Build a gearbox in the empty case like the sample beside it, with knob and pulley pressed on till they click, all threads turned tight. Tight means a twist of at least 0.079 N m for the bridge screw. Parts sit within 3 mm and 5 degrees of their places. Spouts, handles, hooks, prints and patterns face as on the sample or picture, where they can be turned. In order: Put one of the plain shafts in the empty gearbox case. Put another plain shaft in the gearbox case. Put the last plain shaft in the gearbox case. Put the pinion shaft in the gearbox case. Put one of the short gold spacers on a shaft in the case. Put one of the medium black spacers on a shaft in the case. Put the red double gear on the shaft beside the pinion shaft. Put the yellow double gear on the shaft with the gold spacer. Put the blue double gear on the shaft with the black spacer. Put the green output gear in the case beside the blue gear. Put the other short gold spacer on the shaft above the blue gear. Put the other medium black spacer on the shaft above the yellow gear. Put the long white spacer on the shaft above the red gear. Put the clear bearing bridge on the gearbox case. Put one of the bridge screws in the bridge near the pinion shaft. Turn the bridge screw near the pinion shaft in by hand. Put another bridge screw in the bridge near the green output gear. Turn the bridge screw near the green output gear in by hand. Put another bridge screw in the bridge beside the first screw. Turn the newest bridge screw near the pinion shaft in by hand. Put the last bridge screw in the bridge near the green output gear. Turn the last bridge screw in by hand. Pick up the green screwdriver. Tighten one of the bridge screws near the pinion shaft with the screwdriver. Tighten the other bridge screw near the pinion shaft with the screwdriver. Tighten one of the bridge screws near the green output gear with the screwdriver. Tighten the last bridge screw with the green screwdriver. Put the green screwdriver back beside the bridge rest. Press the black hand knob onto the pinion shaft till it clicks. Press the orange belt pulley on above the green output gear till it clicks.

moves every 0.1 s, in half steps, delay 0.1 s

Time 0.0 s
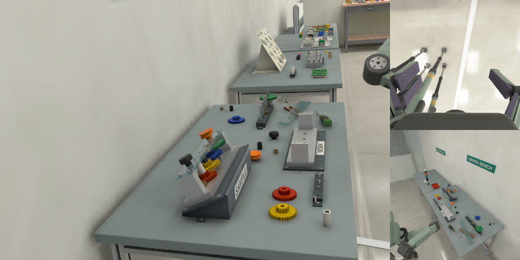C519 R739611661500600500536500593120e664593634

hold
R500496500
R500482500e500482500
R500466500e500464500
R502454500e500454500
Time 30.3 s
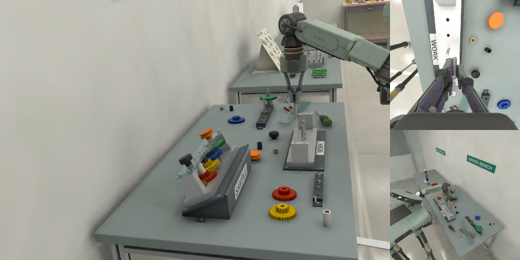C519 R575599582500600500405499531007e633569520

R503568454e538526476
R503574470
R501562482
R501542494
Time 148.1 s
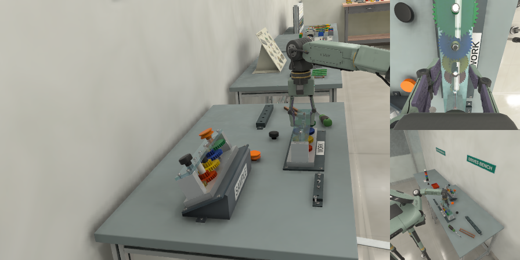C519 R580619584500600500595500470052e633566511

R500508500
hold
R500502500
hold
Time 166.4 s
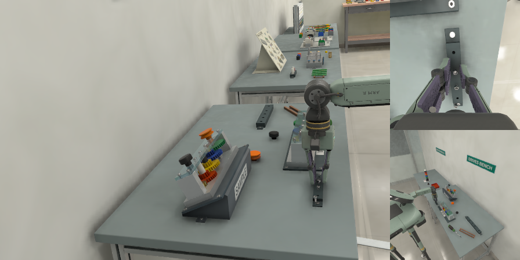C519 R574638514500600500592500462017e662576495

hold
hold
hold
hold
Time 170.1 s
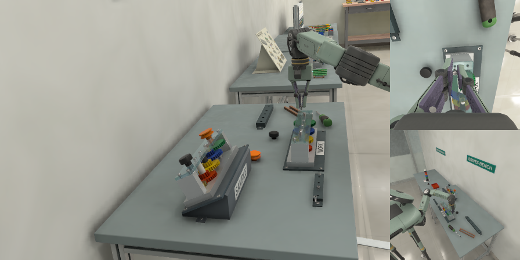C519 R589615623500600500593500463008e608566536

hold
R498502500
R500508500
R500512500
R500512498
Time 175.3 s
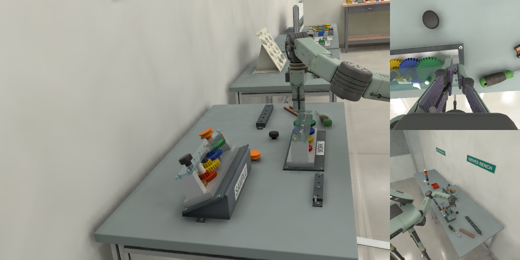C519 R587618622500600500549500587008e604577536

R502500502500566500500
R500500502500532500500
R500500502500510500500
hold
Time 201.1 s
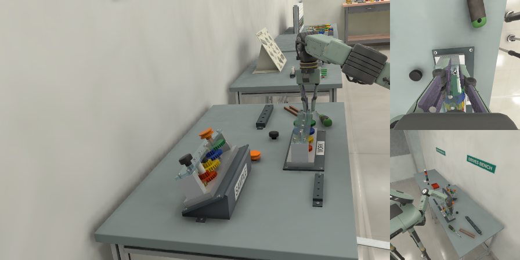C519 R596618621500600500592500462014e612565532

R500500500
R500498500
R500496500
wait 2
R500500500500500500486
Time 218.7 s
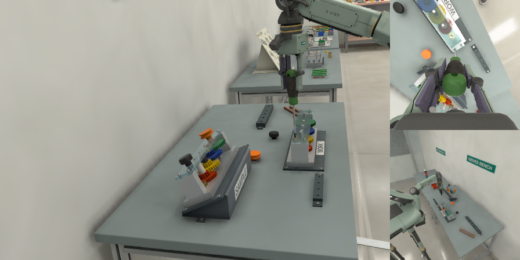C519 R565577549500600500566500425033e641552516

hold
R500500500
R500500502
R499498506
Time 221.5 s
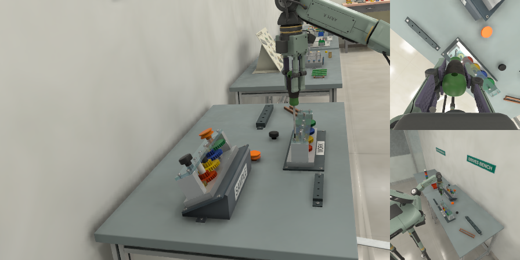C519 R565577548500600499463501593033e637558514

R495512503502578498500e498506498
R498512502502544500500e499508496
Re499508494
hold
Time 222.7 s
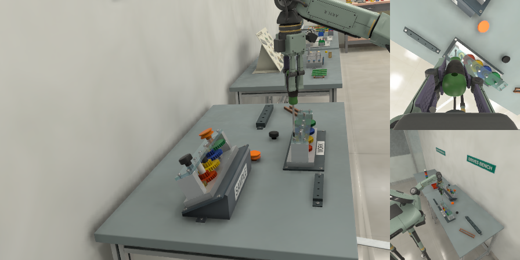C519 R565576548500600500462500592033e639554515

R506500501500384500500e502500498
R504500501500386500500e499508496
R504500501500388500500e504500499
R506500503500386500500e502500498
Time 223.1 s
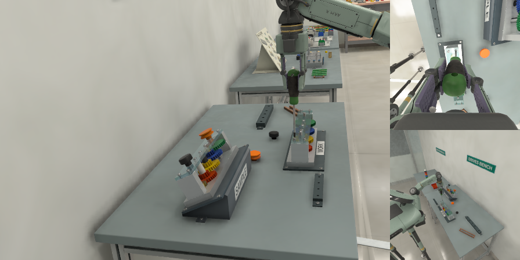C519 R566576548500600500405500531033e641553515

R505500505500386500500e499504496
R503500505500384500500e500502498
R501500504500386500500e498502500
R501498504500388500500e500500500
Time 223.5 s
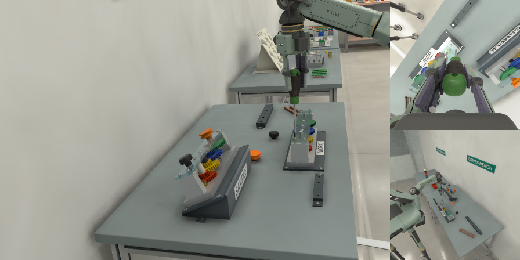C519 R567576549500600500414500449033e641553515

R499500506500384502500e502496502
R497500506500384502500e500498502
R497500504500386500500e501494504
R497500504500386500500e497498504
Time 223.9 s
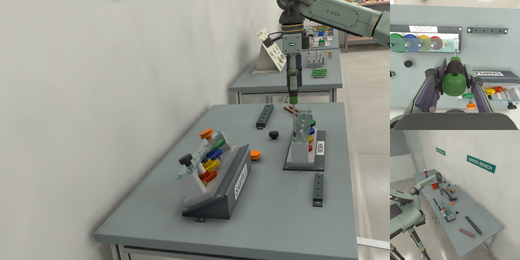C519 R566576550500600500482500402033e641553515

R497498504500386500500e494504501
R496498501500388500500e497498504
R494500501500386500500e505486509
R494500501500384500500e505488507
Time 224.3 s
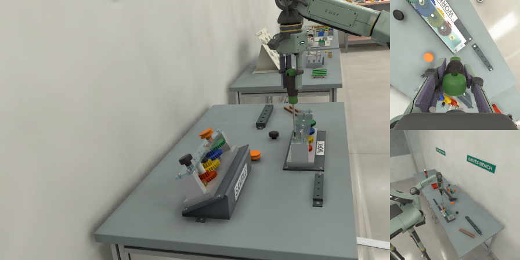C519 R565576550500600500563500422033e640552516

R496500499500390500500e499496504
R496500499500404500500e498500502
R496500499500428500500e498500502
R498506500500458500500
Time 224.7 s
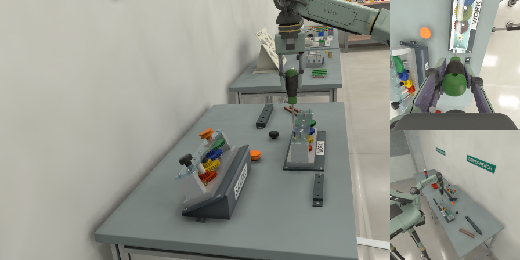C519 R564576550500600500599500486033e640551517

R500512500500490500500
R502508500500526500500
R504504503500558500500
R504502503500588500500
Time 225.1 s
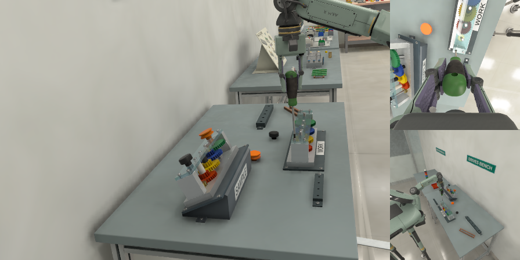C519 R564578550500600499599500484033e640551516

R504502501502606498500
R504502499502614498500
R506502499502614498500e493520491
R506502499502614498500e503504494
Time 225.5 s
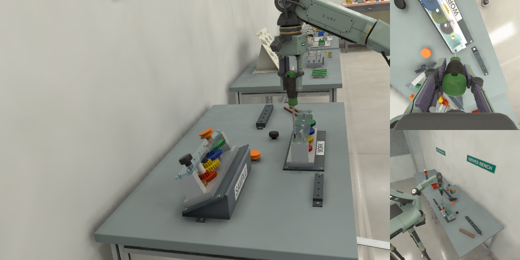C519 R565578551500600499558500418033e636558514

R505504497500616498500e507502495
R503502496500614498500e502502498
R503500494500616498500e504502499
R503500494500614498500e505500497
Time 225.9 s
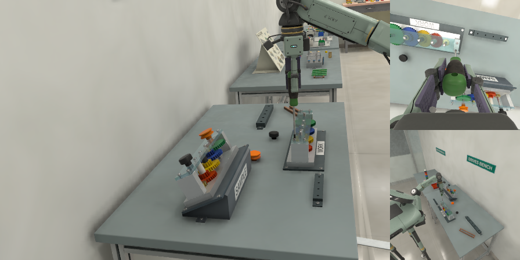C519 R566578550500600500476500403033e637559513

R501500494500616498500e502500498
R499500494500614498500e502500500
R499500496500614498500e500500500
R499500496500614500500e500498500
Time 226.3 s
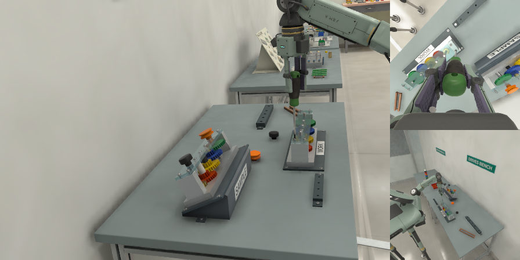C519 R566578549500600500411500455033e638559512

R497500495500618500500e502498500
R494500497500614498500e497500504
R494500499498616500500e495500503
R496500499498616500500e498500502
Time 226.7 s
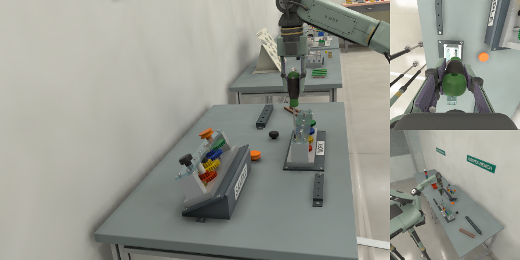C519 R565578548500600500408500539033e638559513

R494500499500616500500e498500502
R494502501500616500500e498500502
R495502503498614500500e497500504
R495500503498598500500e500500502
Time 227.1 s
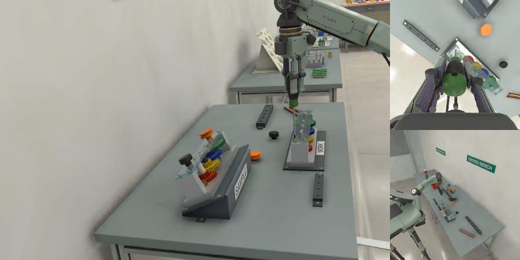C519 R565578548500600500469500595033e637559513

R498500502500576500500e500500500
R498500500500542500500
hold
hold
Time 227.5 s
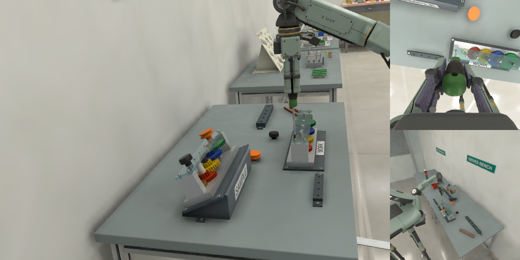C519 R564578548501600500515500599033e636559514

R500500500
R500500500500500502500
R500496500
R500492500500496502500e506490503
R500492500500472502500e511482506
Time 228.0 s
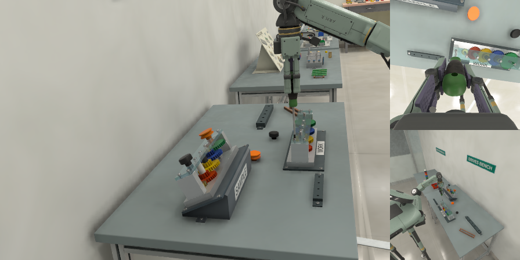C519 R564578548500600500515500599033e636559514

R502496498500442500500e515478507
R505500497500414500500
R505500497500396500500
R504500499500388500500e514486502
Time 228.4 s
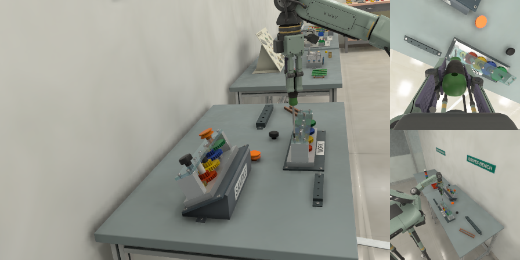C519 R564577548500600500476500597033e639554515

R504498499500386500500e503504496
R506500501500386500500e501508494
R506500501500388500500e503504496
R506498503500384502500e501506496
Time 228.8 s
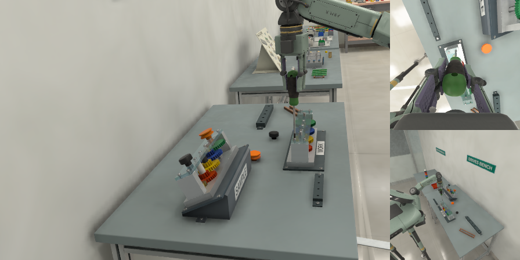C519 R565577548500600500412500547033e641553515

R504500503500386502500e502500498
R503500505500384500500e504496501
R503498505500386500500e498502500
R501498506500388500500e500500500
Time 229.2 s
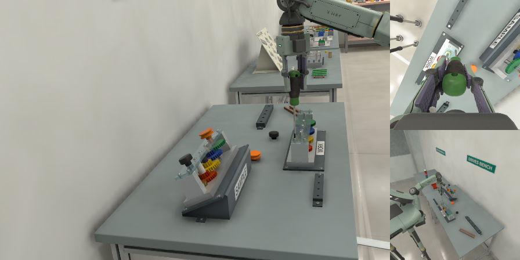C519 R566577549500600500407500463033e641553515

R499500506500386500500e500498502
R499500506500384500500e496504499
R497500504500386502500e500500502
R497500504500384502500e498498502
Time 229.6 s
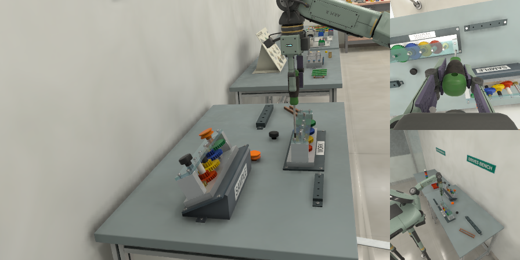C519 R566577550500600500465500406033e641553515

R497498504500386500500e499496504
R495500503500386500500e497496504
R494500501500388500500e495500503
R494500501500384500500e499494506
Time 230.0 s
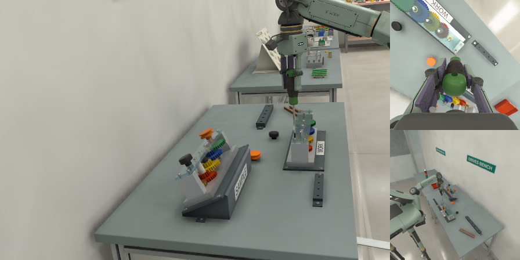C519 R566577551500600500548500412033e640553515

R496500499500388500500e505488507
R496498499500406502500e505490505
R496500499500428502500e502498502
R498506498500458500500e496506497
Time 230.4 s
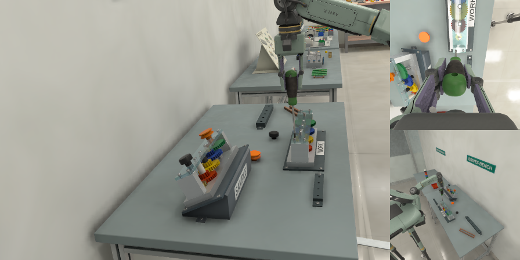C519 R565577551500600500597500474033e641551517

R500512500e493516491
Re493512493
hold
hold
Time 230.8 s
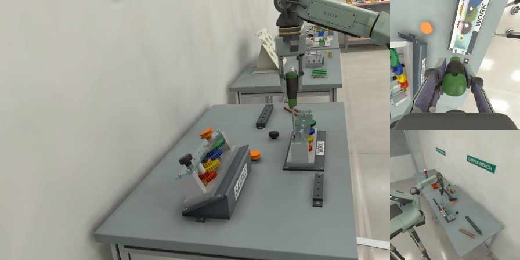C519 R564578550500600499600500492033e640553516

hold
R500504500502528500500
R502504500502560500500
R504506501502588498500
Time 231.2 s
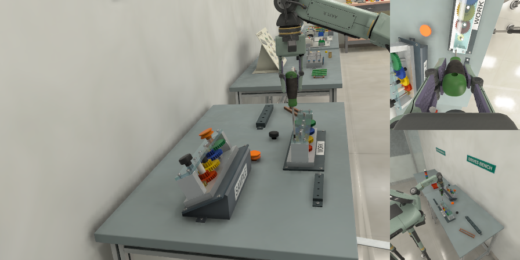C519 R565578550500600499598500479033e639553515

R504506501502606498500
R504506501500614498500e490524490
R504506499500614498500e499510494
R505506497502616498500e505506495
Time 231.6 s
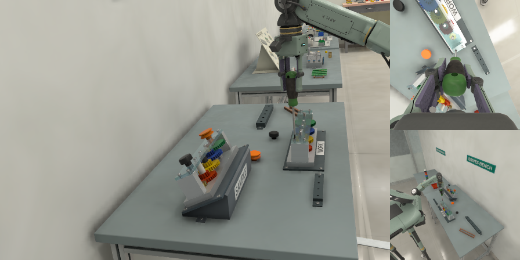C519 R565578551500600499555499417033e636559513

R505506497502618498500e505504495
R503506496500616498500e503504496
R503506496500618498500e503504496
R501506494500616498500e503504496
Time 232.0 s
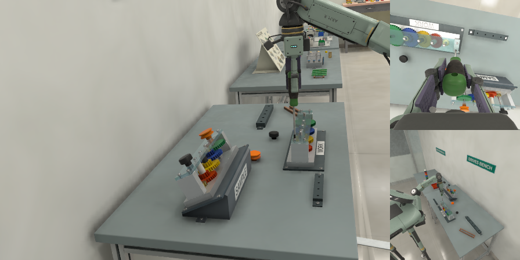C519 R566578550499600499474499403033e637559513

R501506494500618498500e503502496
R499506494500618498500e503502496
R497506493500618498500e500502498
R495506493500616498500e500502500
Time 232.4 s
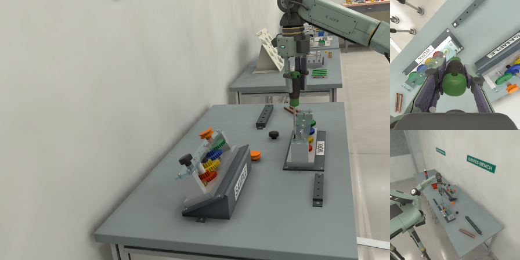C519 R567578549499600500410499457033e638559512

R495506495500616498500e498502500
R495506495500614500500e498502500
R494506497500616500500e498502500
R494506499500616500500e498502500
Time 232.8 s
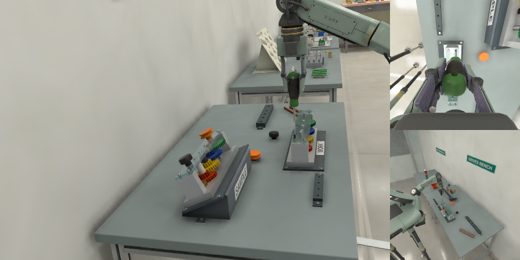C519 R566578548500600500408500540033e637559512

R494506499500618500500e494502501
R494506501500618500500e496502501
R494506501500612500500e496502501
R495506503500598500500e498502500
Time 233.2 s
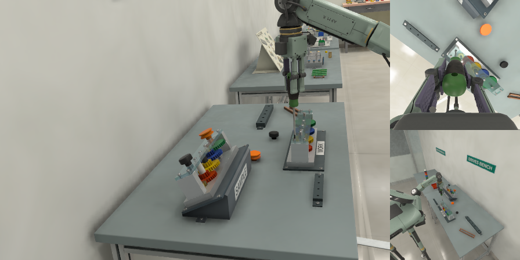C519 R565578548500600500470500595033e637559513

R496506501500576500500e498502500
R498504502500544500500
R498504500500516500500
hold
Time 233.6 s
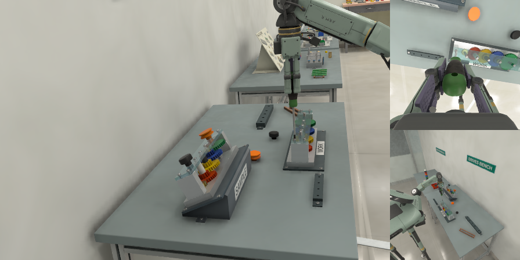C519 R564578549500600500514500599033e636559514

hold
R498498500
R500494500500496500500e508488503
R500494498500472502500
R503496496500442502500
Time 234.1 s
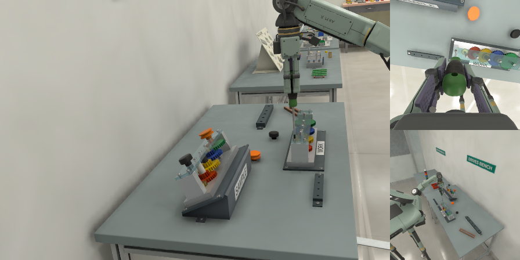C519 R564578549501600500514500599033e636558514

R505498497502414500500
R504500499500396500500
R506500499500388500500e515482505
R506498499500386500500e503502496
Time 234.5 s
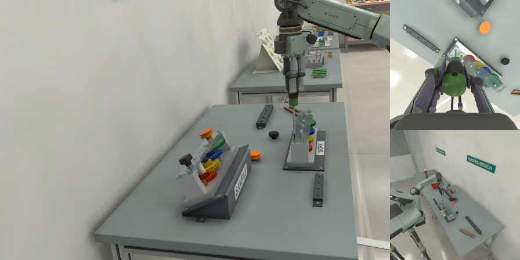C519 R565578548500600500456500590033e640553515

R504500499500388500500e499508494
R504500501500386500500e502500498
R506498503500386500500e502500498
R506498503500386500500e502502498
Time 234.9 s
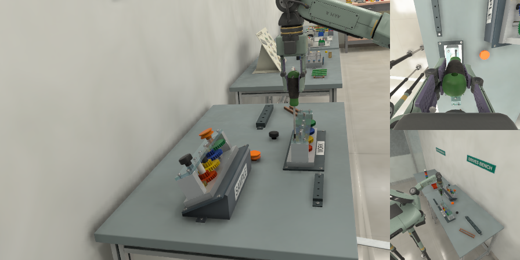C519 R566578548500600500403500526033e641553514

R503500505500384500500e502502498
R501500506500386500500e500500500
R501500506500384500500e500498502
R499500504500386500500e498502502
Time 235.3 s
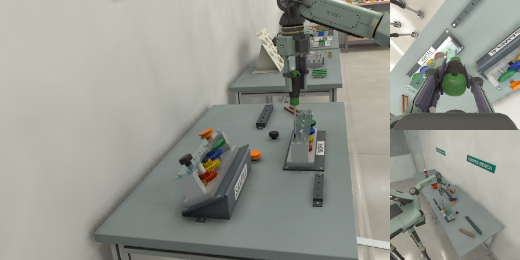C519 R566577549500600500417500444033e641553514

R499500504498388500500e498500502
R497500506498386500500e499494504
R497498506500386502500e498498502
R497498504500384502500e501494504
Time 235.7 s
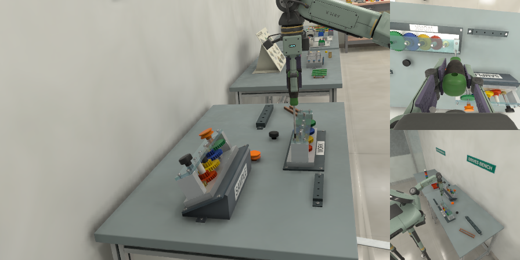C519 R566578550500600500486500401033e641553515

R496500501500386500500e497498504
R494500501500384500500e491504503
R494500501500384500500e495500503
R496500499500390500500e496500501
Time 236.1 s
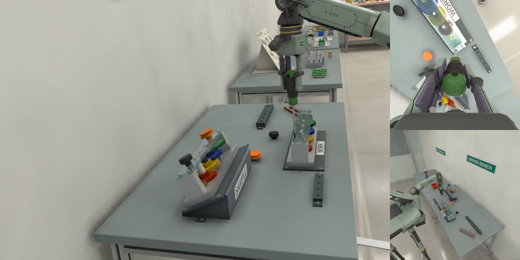C519 R565577551500600500567500426033e640553515

R496498499500404500500e500498502
R496502497500426500500
R498506498500458500500
R500510500
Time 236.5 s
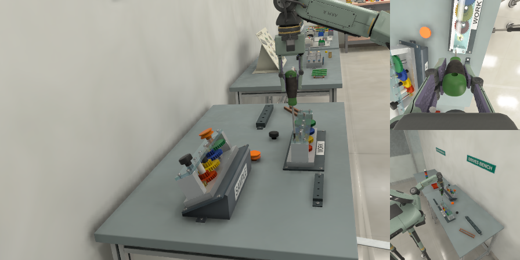C519 R564578550500600500599500486033e640552516

hold
R500506502
hold
hold
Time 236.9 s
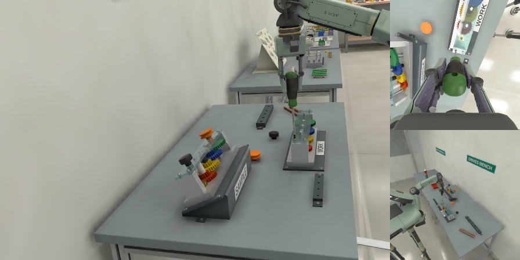C519 R564578550500600500600500493033e641551516

R500506500502528500500
R502506500502560500500
R504506503502590498500
R504506503500606498500
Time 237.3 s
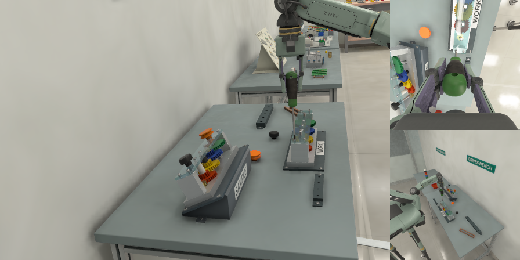C519 R565578550500600500596500472033e640553515

R504506501500616498500
R504506499502614498500e492526488
R505506497502618498500e501512492
R505506497502618498500e505506493
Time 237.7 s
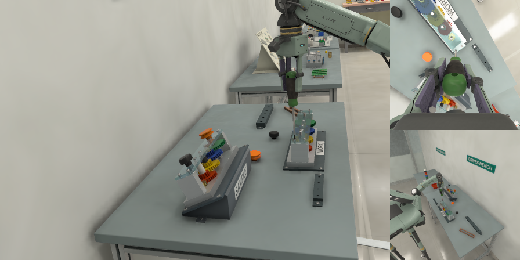C519 R566578551500600499547499412033e636559513

R503506494502618498500e503504494
R503506494500614498500e503504494
R501506494500618498500e503504496
R499506494500616498500e502502498
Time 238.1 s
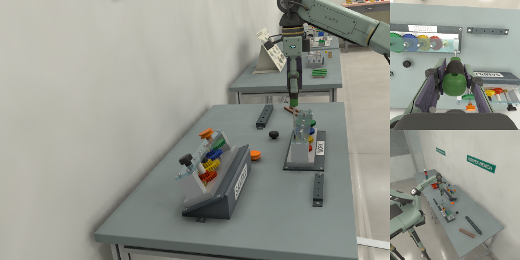C519 R567578550499600500463499407033e637559512

R499506494500616498500e500502498
R497506493500616498500e500502498
R497506495500616498500e498502500
R495506495500616498500e498502500
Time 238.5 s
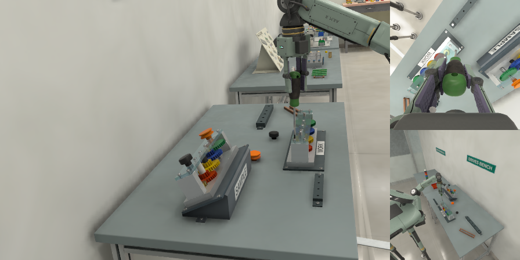C519 R566578549500600500405500467033e638559512

R494506497500618500500e498502500
R494506497500618500500e498504500
R494506499500618500500e496504501
R494506499500618500500e496502501
